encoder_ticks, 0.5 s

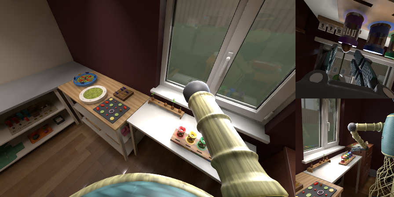R joints 91 -15 -29 135 -161 -100 43, 538 -433 945, 90 -32 -29, 34 94 -1, 50. Torso joints 812. Base. Camera 132 18 1667, 73 17 -67, 23 -97 0
3086,1877,1715,3580,219,914,2542,50,812,0,0,2048

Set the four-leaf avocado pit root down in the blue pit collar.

3143,1858,1857,3622,292,892,2453,50,811,0,0,2048
